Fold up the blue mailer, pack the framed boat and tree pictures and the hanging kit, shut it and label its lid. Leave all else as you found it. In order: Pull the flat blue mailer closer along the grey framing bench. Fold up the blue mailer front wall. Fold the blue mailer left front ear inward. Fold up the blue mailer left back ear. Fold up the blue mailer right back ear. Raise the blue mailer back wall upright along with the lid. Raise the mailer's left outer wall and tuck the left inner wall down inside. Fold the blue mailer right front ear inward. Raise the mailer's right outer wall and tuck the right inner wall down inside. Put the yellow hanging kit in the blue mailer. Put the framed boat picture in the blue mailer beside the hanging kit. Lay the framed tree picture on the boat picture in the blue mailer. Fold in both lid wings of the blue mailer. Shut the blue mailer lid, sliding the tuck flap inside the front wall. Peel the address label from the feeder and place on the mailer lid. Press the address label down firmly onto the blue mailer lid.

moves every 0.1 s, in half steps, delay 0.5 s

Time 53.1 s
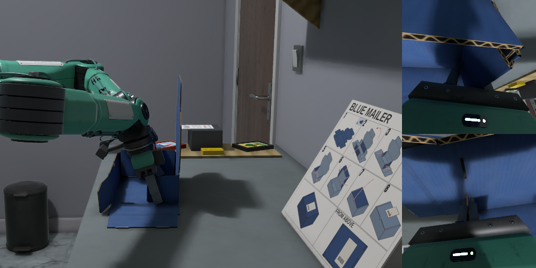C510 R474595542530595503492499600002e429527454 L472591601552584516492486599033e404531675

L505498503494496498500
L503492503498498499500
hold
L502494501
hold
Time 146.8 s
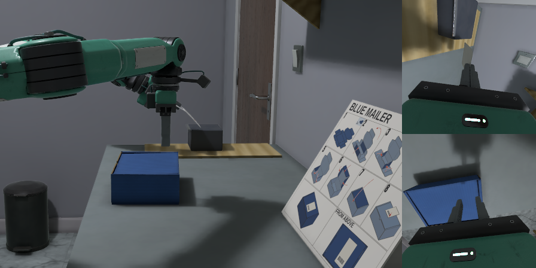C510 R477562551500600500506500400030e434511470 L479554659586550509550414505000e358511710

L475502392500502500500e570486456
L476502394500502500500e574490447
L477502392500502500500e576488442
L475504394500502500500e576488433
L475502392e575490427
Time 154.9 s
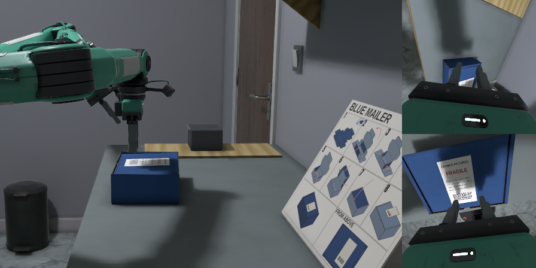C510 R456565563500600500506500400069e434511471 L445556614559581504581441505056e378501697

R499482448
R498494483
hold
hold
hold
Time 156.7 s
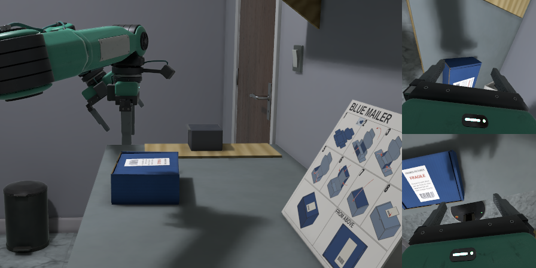C510 R457555534500600500506500400110e425509448 L445556614559581504581441505110e378501697

done
